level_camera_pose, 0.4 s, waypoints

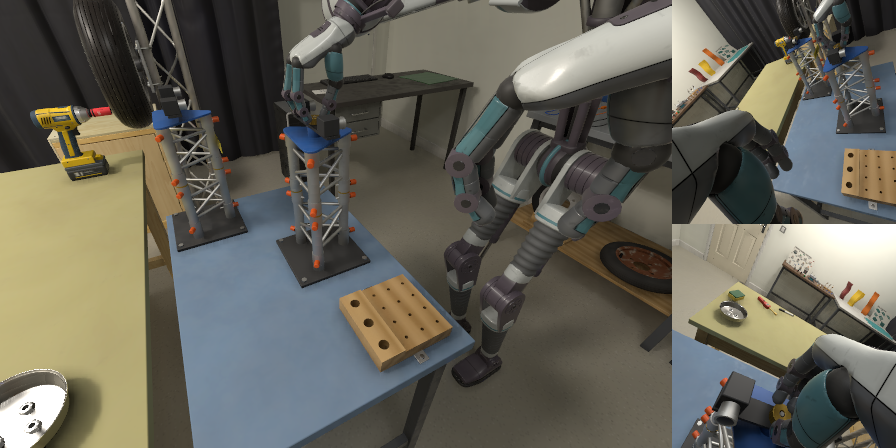R -46 195 651, -5 100 -1, -95 -5 -31, 17, tips 21 38 153, 34 76 154, 9 75 154. L 166 149 223, 0 100 0, 91 0 -41, 48, tips 21 -24 153, 34 -92 155, 10 -93 155. Base. Camera 1283, 0 60 80, 100 1 0
R489549413495600499405495469017t500500500i500500500m500500500 L541537306500600500591500459048t500500500i500500500m500500500 B500500500

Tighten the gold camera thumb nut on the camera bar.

R488547413495600499405495469019t500499500i500501500m500501500 L541537306500600500591500459049
